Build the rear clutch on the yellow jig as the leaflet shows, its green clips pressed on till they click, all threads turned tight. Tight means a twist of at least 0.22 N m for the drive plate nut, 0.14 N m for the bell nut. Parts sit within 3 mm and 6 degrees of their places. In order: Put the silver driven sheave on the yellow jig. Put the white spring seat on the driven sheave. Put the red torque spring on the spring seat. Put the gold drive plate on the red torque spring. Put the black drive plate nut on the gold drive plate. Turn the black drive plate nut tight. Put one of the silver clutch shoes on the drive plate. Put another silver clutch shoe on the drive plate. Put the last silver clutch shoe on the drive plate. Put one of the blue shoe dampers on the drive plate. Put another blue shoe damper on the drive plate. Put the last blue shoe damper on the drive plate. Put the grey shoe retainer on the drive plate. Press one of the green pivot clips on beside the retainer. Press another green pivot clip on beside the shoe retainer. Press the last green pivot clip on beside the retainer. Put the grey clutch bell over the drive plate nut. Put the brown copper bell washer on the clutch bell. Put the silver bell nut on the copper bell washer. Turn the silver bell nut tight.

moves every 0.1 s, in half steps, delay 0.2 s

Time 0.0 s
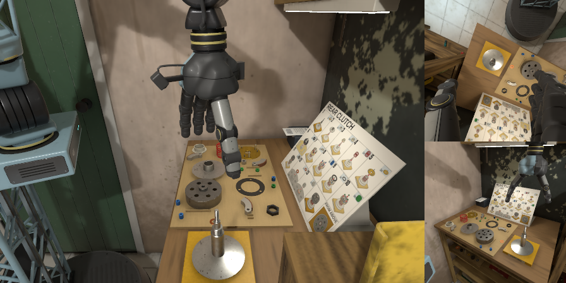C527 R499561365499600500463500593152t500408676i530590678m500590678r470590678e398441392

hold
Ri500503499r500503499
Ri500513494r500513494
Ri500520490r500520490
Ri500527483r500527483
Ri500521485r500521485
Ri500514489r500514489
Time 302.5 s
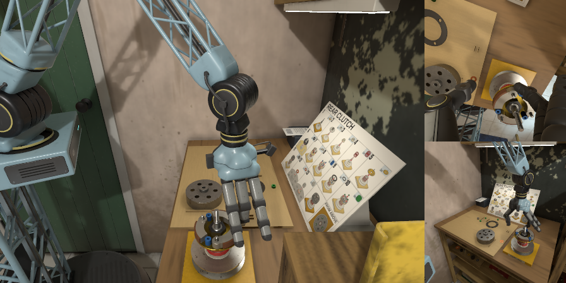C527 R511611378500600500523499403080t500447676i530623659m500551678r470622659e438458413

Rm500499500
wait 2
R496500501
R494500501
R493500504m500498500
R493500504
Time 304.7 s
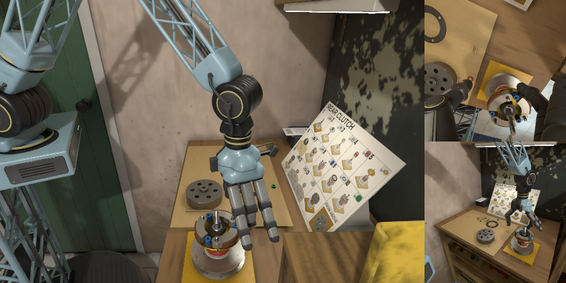C527 R513611375500600500532500405104t500436676i530623659m500562679r470622659e440459411

R495508479500478500500
R489508478500478500500
R481506482500480500500
R480504484500484500500
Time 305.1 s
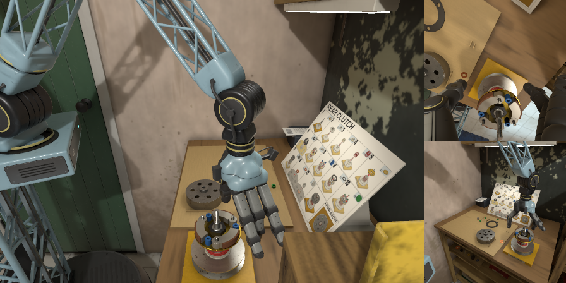C527 R513613371500600500546500411124t500426676i530623659m500573679r470622659e440460406

R476504485
R472504484
R472504484
R474504483
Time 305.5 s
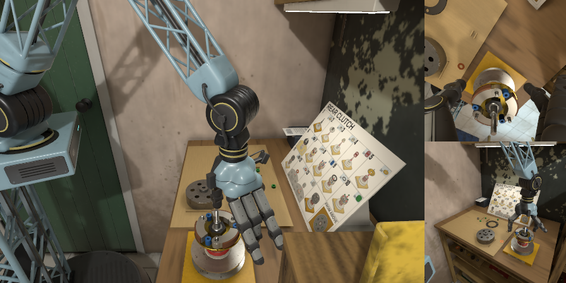C527 R507614367500600500552500415125t500425676i530623659m500573679r470622659e438459404

R477504487
R478502486
R483500487
R483500487
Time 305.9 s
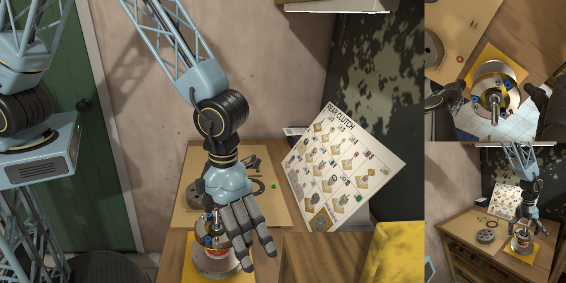C527 R503615364500600500552500415125t500425676i530623659m500573679r470622659e436458402

R485500489
R488500490
R493498495
hold
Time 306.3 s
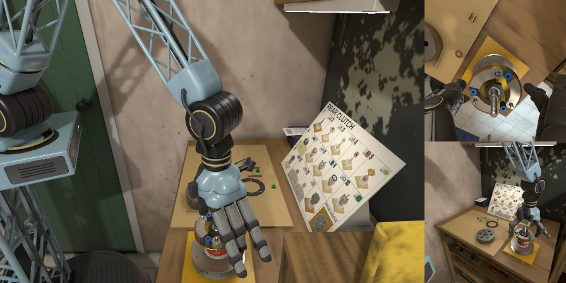C527 R500615362500600500552500415125t500425676i530623659m500573679r470622659e435457400

hold
hold
hold
R500500500
hold
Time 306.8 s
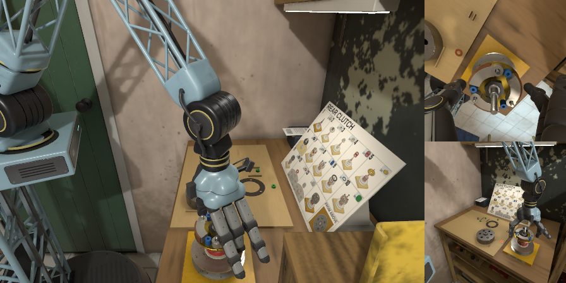C527 R500615362500600500552500415123t500426676i530623659m500572678r470622659e435457401

hold
Rt500504499i500502498m500498499r500502498
R500500500t500508499m500495499
Rt500510500m500492500
Rt500509500m500490500
Rm500495500
Rt500504500m500495500
Rt500497501i500502498m500495501
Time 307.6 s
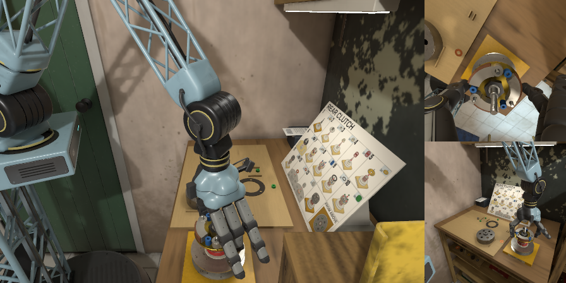C527 R500615362500600500552500415104t500435676i530622659m500563678r470621660e435457401

Rt500507501i500499500m500479500r500500499
Rt500520501i500496503m500462496r500497503
Rt500530498i500494505m500452490r500494505
Rt500526499i500495504m500459493r500493505
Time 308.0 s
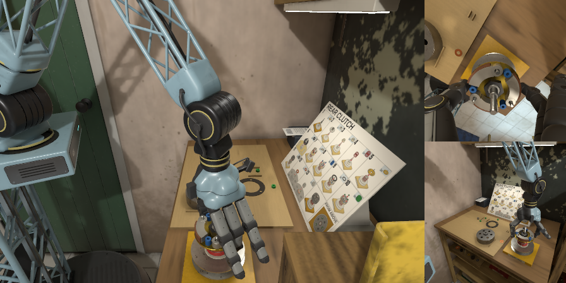C527 R500615361500600500552500415098t500436677i530617664m500557679r470618663e435457400

Rt500525498i500495503m500462493r500492505
Rt500518499i500495503m500471496r500494504
Rt500512499i500496502m500479498r500492505
Rt500508500i500493504m500484499r500492505
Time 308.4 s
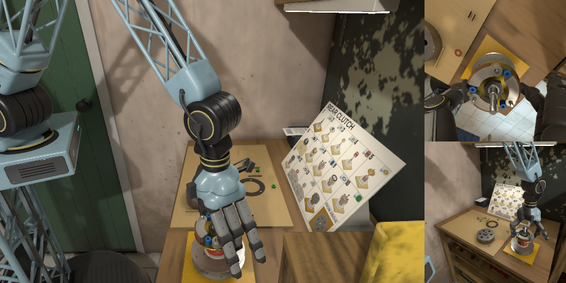C527 R500615362500600500552500414097t500437676i530609669m500558678r470610668e435457400

Rt500505500i500492504m500489500r500493504
Rt500503500m500491500
Rt500502500i500498501m500493500r500500499
Rt500502500i500504498m500494500r500503498
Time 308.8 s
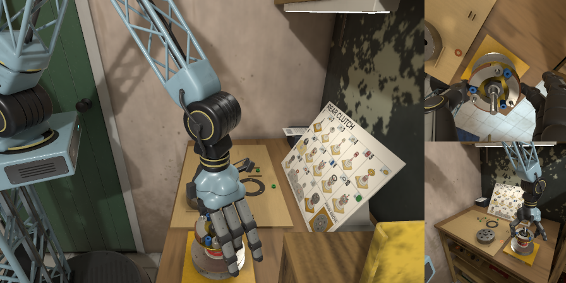C527 R500615362500600500552500414100t500436676i530601674m500559678r470602673e435457401

Rt500502500i500508495m500495500r500507496
Rt500501500i500509494r500509495
Rt500503500i500508495m500492500r500508495
Rt500507501i500503498m500485500r500503498
Rt500517500i500499501m500472497r500499500
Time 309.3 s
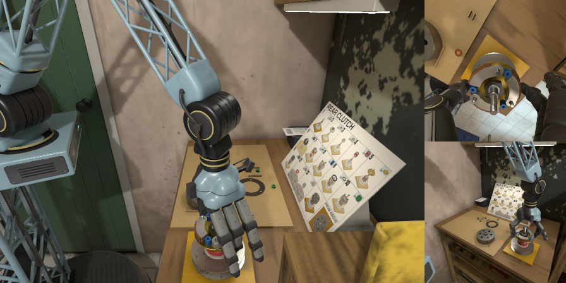C527 R500615362500600500552500415101t500435676i530609669m500559678r470609669e435457401

Rt500527499i500495503m500458493r500496503
R500498500500498500500t500530498i500492505m500453491r500493504
Rt500530497i500492505m500453490r500492505
R500498500500494500500i500492505
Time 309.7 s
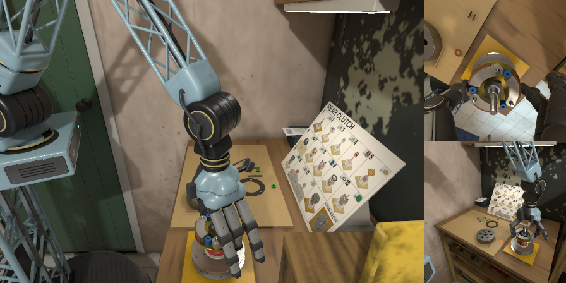C527 R500615362500600500552500414097t500437676i530607670m500557678r470608670e435457400

R498498502500492500500t500529498i500493504m500455492r500494503
R500498500500488500500t500526499m500458493r500495502
R500498500500486500500t500524499m500462494r500496502
R500498500500488500500t500522499i500498500m500464495r500496502
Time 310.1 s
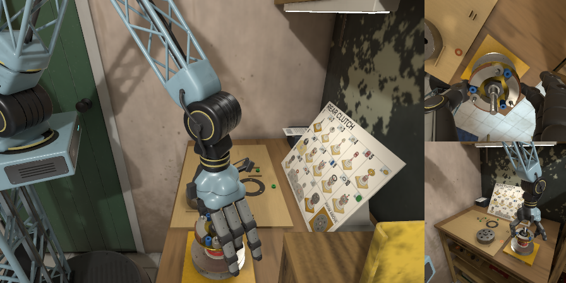C527 R500615362500600500554500416097t500437676i530598675m500558678r470599674e435457400

R498498500500490500500m500465495
Rt500529498i500498500m500456492
R500498502t500530498m500453491
Rt500531497i500499501r500499500
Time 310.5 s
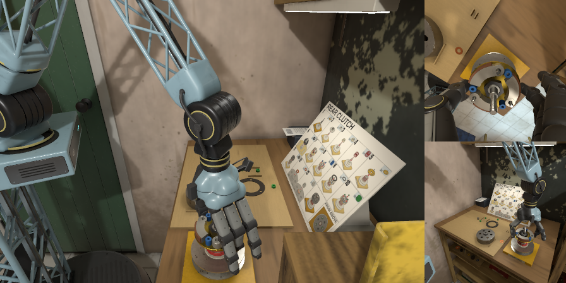C527 R500615362500600500556500417098t500436676i530595676m500558678r470596676e435457400

hold
hold
R500498502500490500500
R500498502500488500500
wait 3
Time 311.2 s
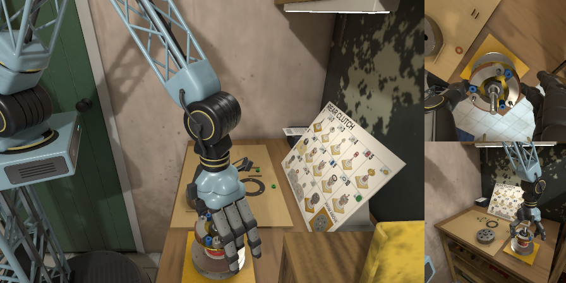C527 R500615362500600500557500418098t500436676i530595676m500558678r470595676e435457400

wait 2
R500498502502492500500t500516500m500475498
R500498502502494500500t500501500m500500501
R500498502500496500500t500499500m500501500
R500498500500498500500
Rt500499500m500499500
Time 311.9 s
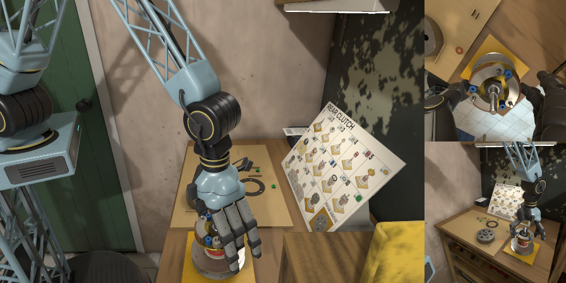C527 R500615362500600500557500418101t500435676i530595676m500560678r470595676e435457400

Rt500499500m500499500
Rt500496501m500502500
Rt500495501m500503500
Rt500497501
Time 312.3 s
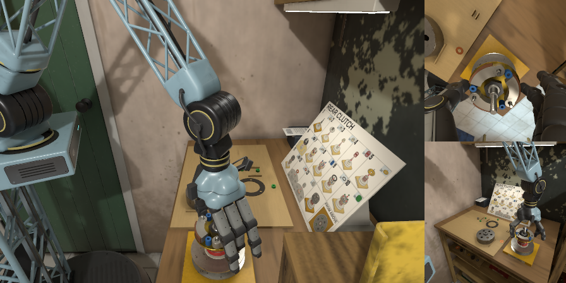C527 R500615362500600500557500418104t500434676i530595676m500561678r470595676e434457400

Rt500498500i500510495m500503500r500510495
Rt500497499i500517491m500506500r500519489
R498492500i500520488r500520488
R498478500i500516489r500518488e484488500
R500468502500494500500i500513490r500512491
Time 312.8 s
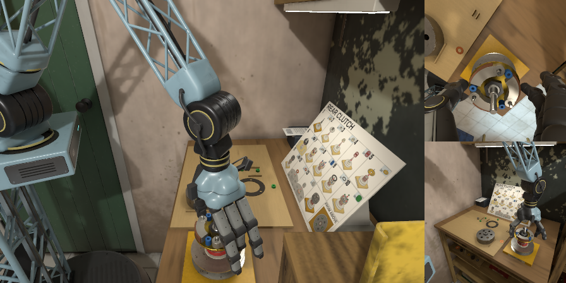C527 R500615362500600500558500418115t500429676i530607670m500567678r470608669e434457400

R500470500500484500500t500501500i500509493r500508494
R500478500500474500500t500498500i500506495m500497500r500505496
R500482500500468500500t500501500m500493500
R498482498500464500500t500505500m500490500
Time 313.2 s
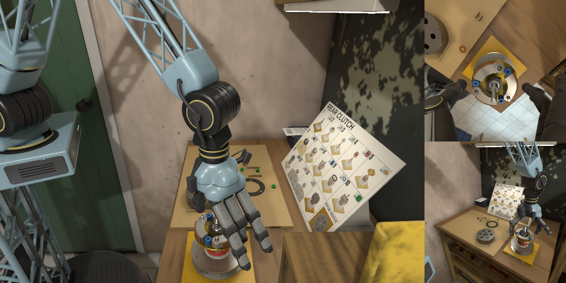C527 R500609362500600500563500423119t500427676i530623658m500569678r470624658e430454399

R496484501500460500500t500509500m500489500
R491484498500460500500t500511500m500489500
R489486498498462500500t500510500m500495500
R487488497498462500500t500508500m500495500
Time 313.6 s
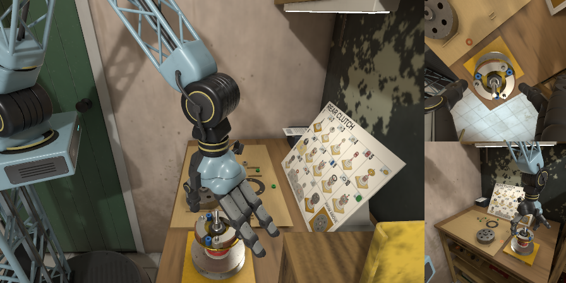C527 R499606362500600500581500442102t500432676i530622659m500558678r470625657e426452397

R485492497500462500500t500508500
R483496496500462500500t500508500m500497500
R482498494500462500500t500501500i500502498m500493500r500499501
R483498498500464500500t500513499i500499501m500474496r500496503
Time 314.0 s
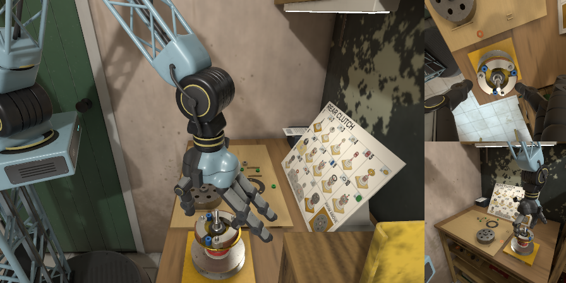C527 R497603361500600500594500466087t500442676i530622659m500552678r470625657e423451395

R485498497500468500500t500499500i500502498m500501500r500499500
R487498497500474500500t500501500i500503497r500501499
R491500498500480502500t500501500m500512501
R491502498500488502500t500501500i500504496m500505500
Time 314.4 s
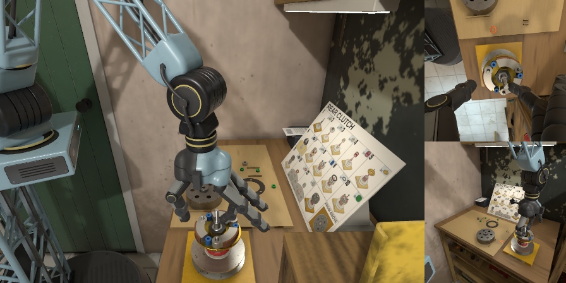C527 R493603360500600500599500490071t500447676i530622660m500541678r470622659e420450393

R489506496500494500500
R489506496i500505496
Ri500503497
hold
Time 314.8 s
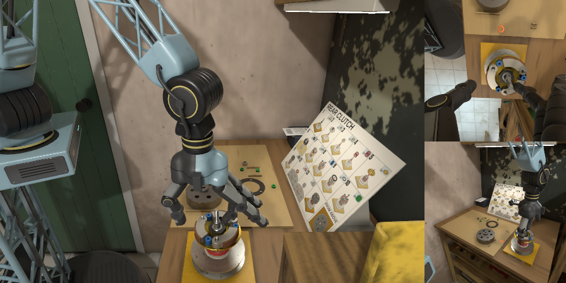C527 R491604360500600500600500498079t500448676i530622660m500550678r470625657e419449392

hold
hold
hold
R500502500
R500504500
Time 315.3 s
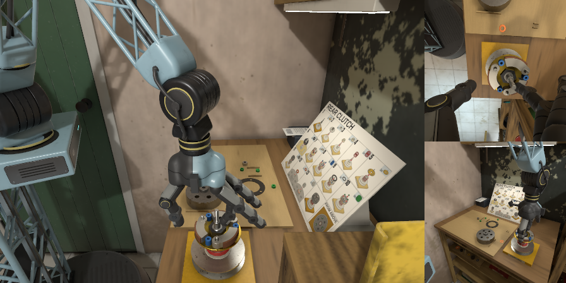C527 R491604359500600500600500498079t500448676i530624657m500550678r470624657e419449392

R500508500
R500508502
R500508502
R502508500
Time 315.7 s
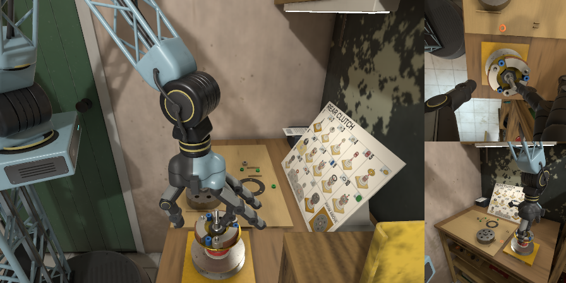C527 R491605359500600500600500498079t500448676i530624657m500550678r470624657e420450391

R502508500
R502508500
R500506500
hold
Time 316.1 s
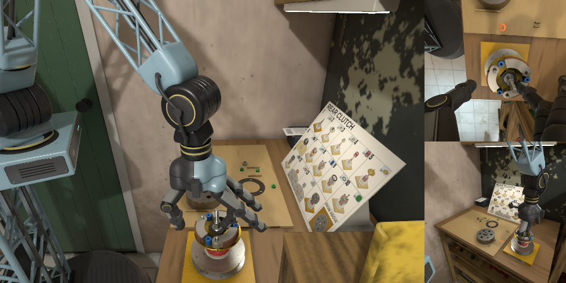C527 R492607359500600500600500498079t500448676i530624657m500550678r470624657e421451391

hold
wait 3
R502500500
R503500497
R503500497
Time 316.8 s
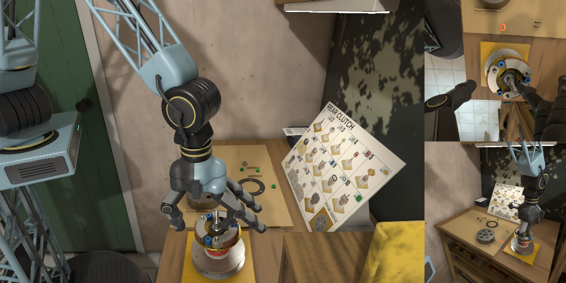C527 R492608359500600500600500498079t500448676i530624657m500550678r470624657e421451391

R503500497
Rm500501500
R502500500
hold
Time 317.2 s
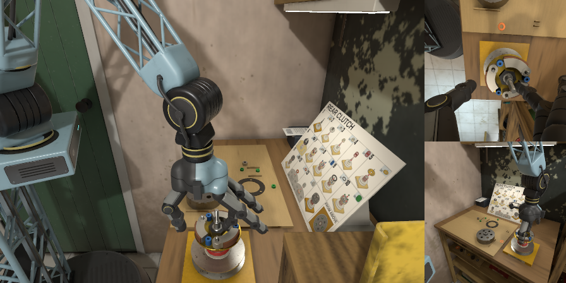C527 R492608359500600500600500498079t500448676i530624657m500550678r470624657e422451390

hold
hold
hold
R498500502
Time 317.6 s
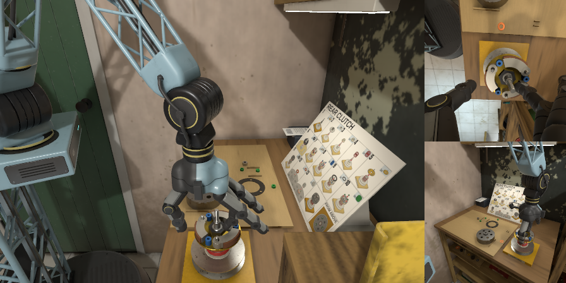C527 R492608359500600500600500498080t500448676i530624657m500550678r470624657e422451390

R497500507
R498500511
R501500512
R501500512
R500500510
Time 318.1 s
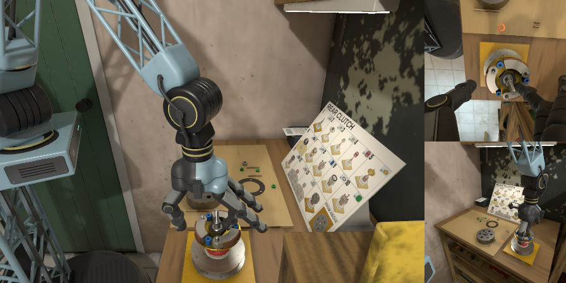C527 R492608360500600500600500498080t500448676i530624657m500550678r470624657e422451391

R500500510
R501500512
R499500513
R497498513
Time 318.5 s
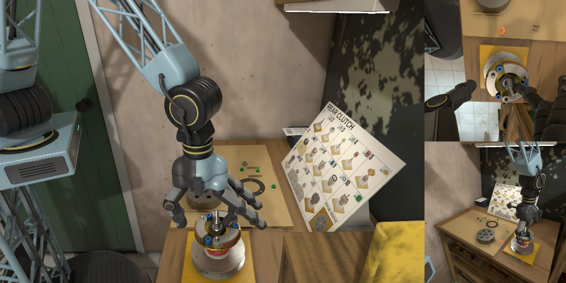C527 R492608362500600500600500498080t500448676i530624657m500550678r470624657e422451392

R494498512
R494500512
R492500510
R492500508
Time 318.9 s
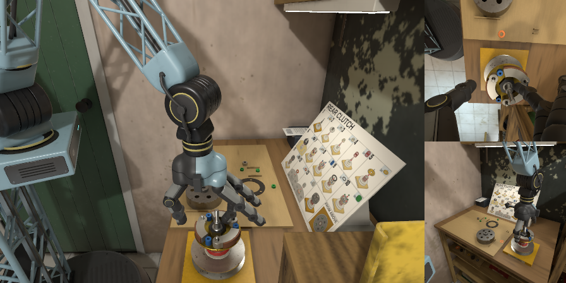C527 R492608365500600500600500498080t500448676i530624657m500550678r470624657e421450394

R491500506
R489500507
R489500507
R489500507
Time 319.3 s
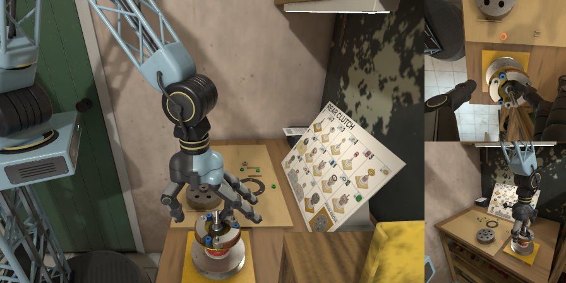C527 R490608367500600500600500498080t500448676i530624657m500550678r470624657e420449394

R491500506
R493500506
R495500505
hold
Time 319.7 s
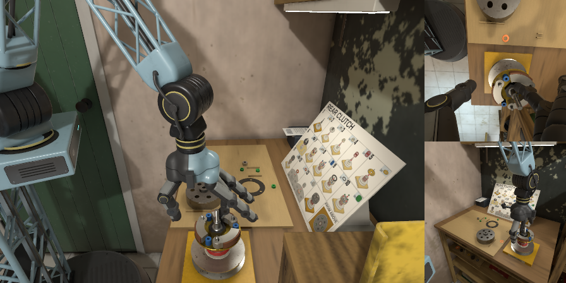C527 R488608368500600500600500498080t500448676i530624657m500551678r470624657e419449395

hold
hold
hold
R502486498
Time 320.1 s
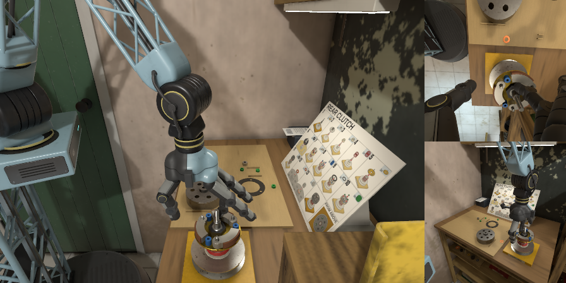C527 R488608368500600500600500498080t500448676i530624657m500551678r470624657e419448395

R505472495
R515460495
R527460494
R536466494
R536474494
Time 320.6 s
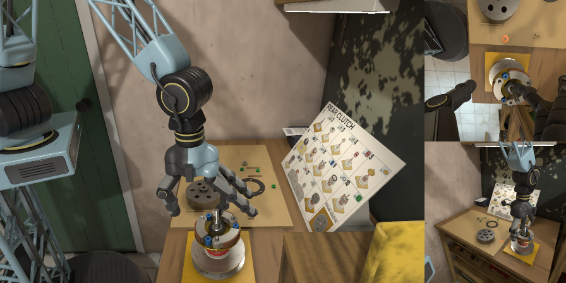C527 R489602367500600500600500498080t500448676i530624657m500551678r470624657e416447397

R528482496
R520488498
R510494498
hold
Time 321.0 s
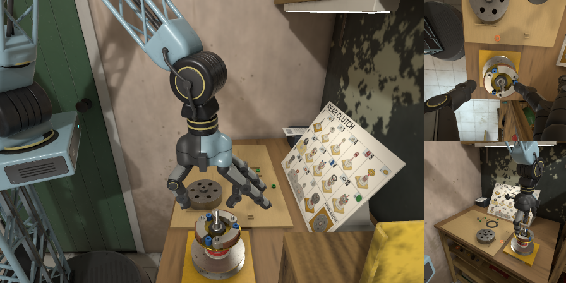C527 R496597366500600500600500498080t500448676i530624657m500551678r470624657e418447397

hold
hold
R501486504
R504472509502504500500
R515460531506508501500
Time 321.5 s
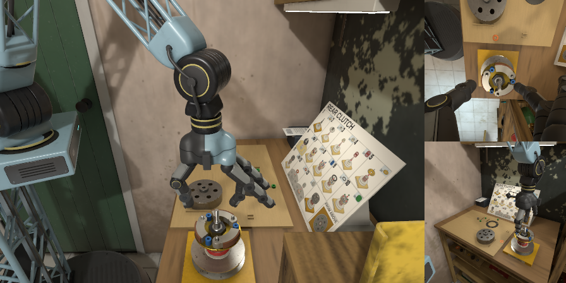C527 R497597366500600500600500498080t500448676i530624657m500551678r470624657e417447397

R527464555510512500500m500499500
R540480579512514499500
R547498590512516499500
R548520594512518499500e532516505
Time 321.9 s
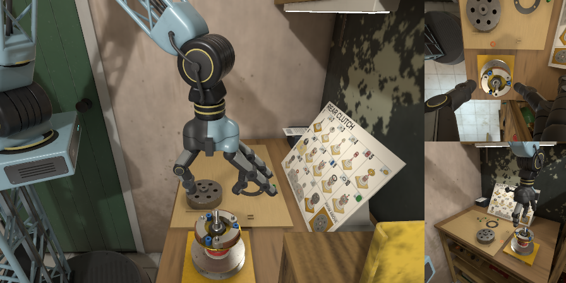C527 R501590374501600505600500491080t500448676i530624657m500550678r470624657e416446400

R547536592514518497500
R547546590514518497500
R546550588513518495500
R545554588513516495500
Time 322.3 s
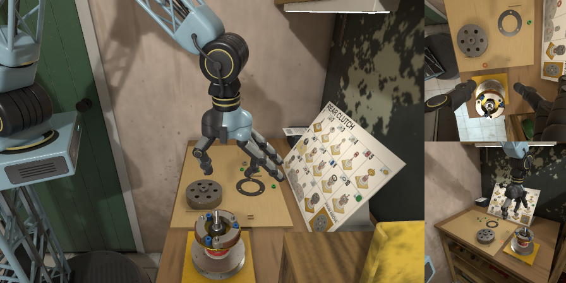C527 R510594393502599513598500479079t500448676i530624657m500550678r470624657e424450401

R542556585513516495500
R541558583513518495500
R541562583513518495500
R541564581513518493500
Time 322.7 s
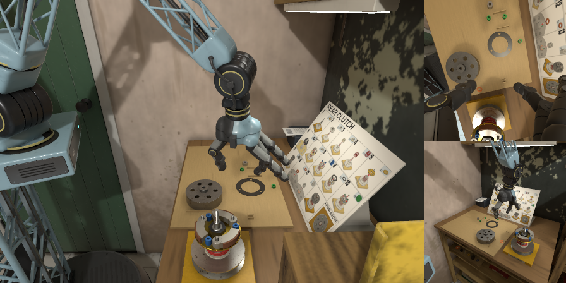C527 R519605411506598520595501468079t500448676i530624657m500550678r470624657e434456403

R540566577511518493500
R534564568511516493500
R527562555509514494500
R518556535509512494500
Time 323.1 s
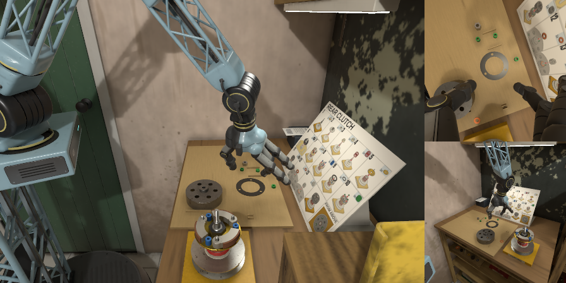C527 R527618427512596527590501456079t500448676i530624657m500550678r470624657e445465404

R511550522507510494500
R506536507
R500522502
R500510500
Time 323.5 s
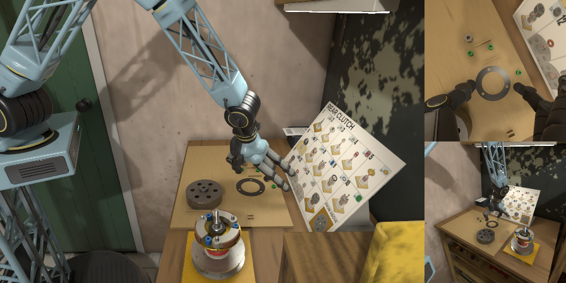C527 R531629435517594530586501449079t500448676i530624657m500550678r470624657e451471402

hold
hold
hold
hold
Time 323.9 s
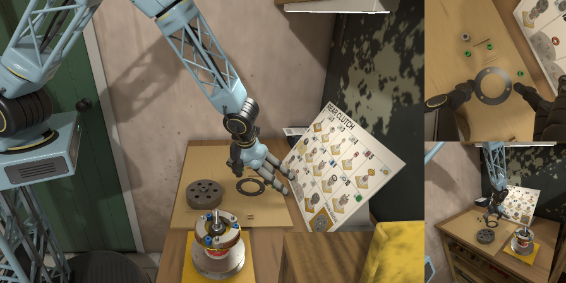C527 R531631435518593531586500449079t500448676i530624657m500550678r470624657e452472401

R498510502
R497520505
R497526503
R500522500500502498500
R500518500
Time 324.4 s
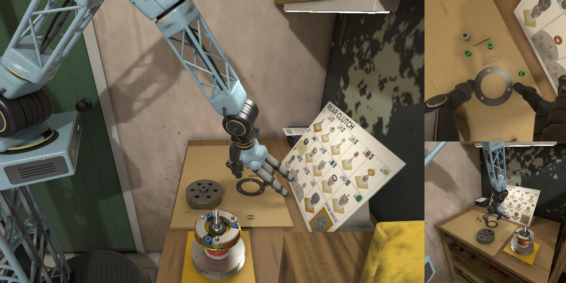C527 R531634435518593531586500449079t500448676i530624657m500550678r470624657e453474400

R498514500
hold
R500504500
hold
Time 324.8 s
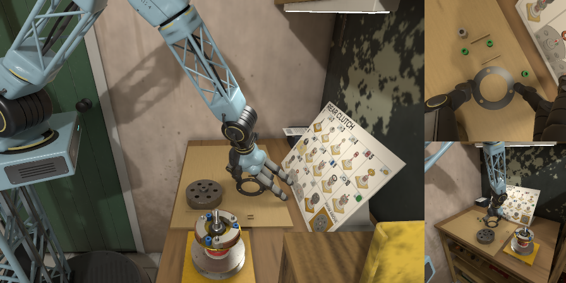C527 R531637435519593531586500449079t500448676i530624657m500550678r470624657e455476399

hold
hold
hold
hold
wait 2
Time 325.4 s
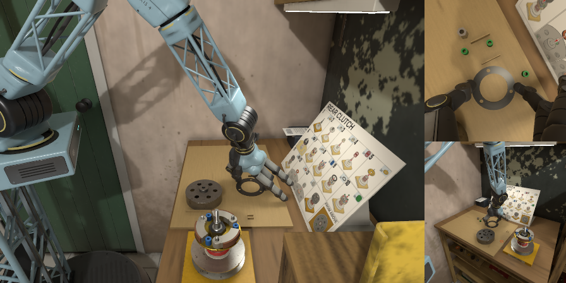C527 R531637435518593531586500449079t500448676i530624657m500550678r470624657e455476399

R500504500m500501500
Rt500502500m500498500
Rt500505498m500495498
hold
Rt500505497m500495495
Rt500507494m500494493
Rt500504500m500497500
Rt500507501i500496503m500491502r500496503
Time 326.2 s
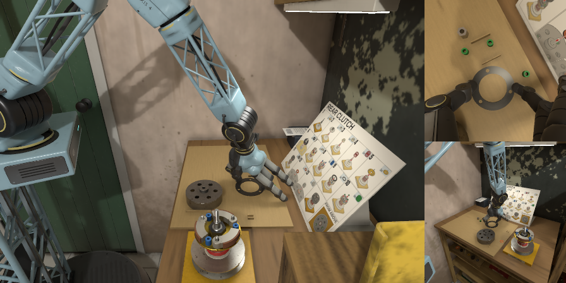C527 R531637435518593531586500448072t500450674i530624657m500546674r470624657e455476399

Rt500510502i500493506m500485502r500493506
Rt500510500i500492506m500484499r500492506
Ri500492506m500484497r500492506
Ri500492506r500492506
